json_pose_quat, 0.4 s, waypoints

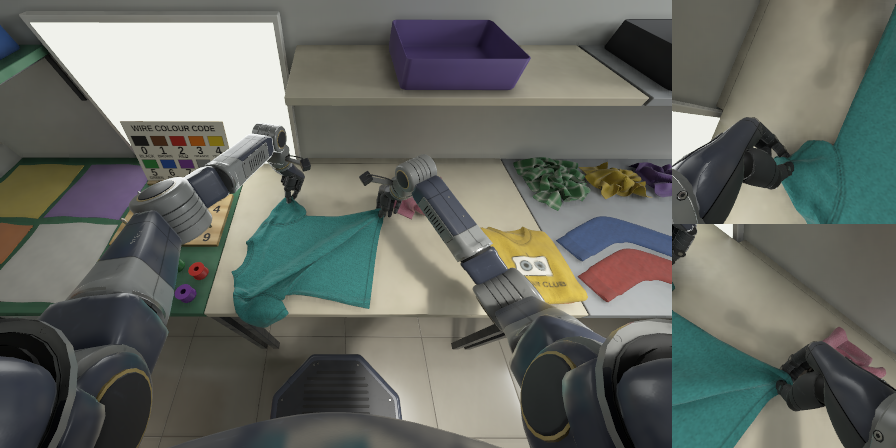R 562 -139 799, -25 9 -96, 97 0 -25, 0, tips 17 47 121, 21 59 126, 4 55 124, -13 53 122, -28 54 109. L 638 150 785, -37 24 -90, -76 48 44, 0, tips 15 -39 124, 16 -53 125, 6 -45 63, -10 -42 56, -22 -42 51. Base. Head 0 55. Camera 107 0 1401, 57 0 -82, 0 -100 0
{"right": {"position": [0.562, -0.139, 0.799], "rotation": [0.124, -0.706, -0.695, 0.057], "gripper": 0.000, "thumb": [0.017, 0.047, 0.121], "index": [0.021, 0.059, 0.126], "middle": [0.004, 0.055, 0.124], "ring": [-0.013, 0.053, 0.122], "little": [-0.028, 0.054, 0.109]}, "left": {"position": [0.638, 0.150, 0.785], "rotation": [0.109, 0.469, -0.853, -0.200], "gripper": 0.000, "thumb": [0.015, -0.039, 0.124], "index": [0.016, -0.053, 0.125], "middle": [0.006, -0.045, 0.063], "ring": [-0.010, -0.042, 0.056], "little": [-0.022, -0.042, 0.051]}, "base": [0.000, 0.000, 0.000], "head": [0.002, 0.958]}

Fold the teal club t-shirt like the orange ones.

{"right": {"position": [0.557, -0.136, 0.813], "rotation": [0.109, -0.707, -0.697, 0.047], "thumb": [0.019, 0.064, 0.113], "index": [0.020, 0.042, 0.119], "middle": [0.004, 0.052, 0.122]}, "left": {"position": [0.641, 0.153, 0.817], "rotation": [0.090, 0.498, -0.849, -0.151], "thumb": [0.017, -0.052, 0.119], "index": [0.019, -0.042, 0.120], "ring": [-0.011, -0.043, 0.056], "little": [-0.021, -0.042, 0.051]}}
